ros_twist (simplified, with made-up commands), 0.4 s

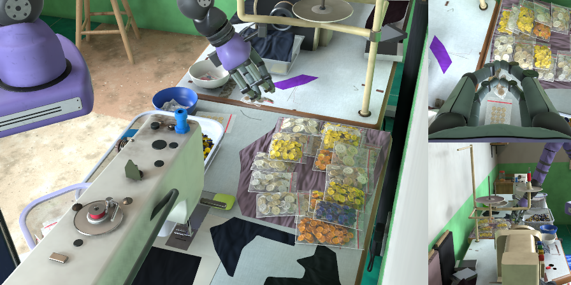R 515 -212 858, 48 -27 -84, -49 -87 0, 0, tips 18 -5 148, 18 7 149, -18 7 147, -18 -10 148. Camera 5 -1165 1532, 30 74 -60, 91 -41 -5

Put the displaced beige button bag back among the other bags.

twist: {linear: {x: 0.009, y: -0.103, z: -0.002}, angular: {x: 0.00, y: 0.03, z: 0.22}}
gripper: {position: 0.000}
thumb: {thumb_x: 0.000, thumb_y: 0.000, thumb_z: 0.000}
index: {index_x: 0.000, index_y: 0.000, index_z: 0.000}
middle: {middle_x: 0.000, middle_y: 0.000, middle_z: 0.000}
ring: {ring_x: 0.000, ring_y: 0.000, ring_z: 0.000}
